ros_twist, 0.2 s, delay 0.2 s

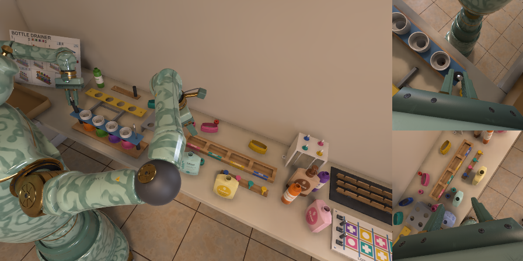R 505 -326 333, 35 -21 -91, -50 -87 0, 63. L 352 286 152, -32 -32 -89, -71 71 0, 19. Base. Camera 80 -655 902, 55 39 -74, 65 -76 8

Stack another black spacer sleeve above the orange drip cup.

right_twist: {linear: {x: 0.000, y: 0.000, z: 0.000}, angular: {x: 0.00, y: 0.00, z: 0.00}}
right_gripper: {position: 0.063}
left_twist: {linear: {x: 0.000, y: 0.000, z: 0.000}, angular: {x: 0.00, y: 0.00, z: 0.00}}
left_gripper: {position: 0.032}
cmd_vel: {linear: {x: 0.000, y: 0.000}, angular: {z: 0.00}}
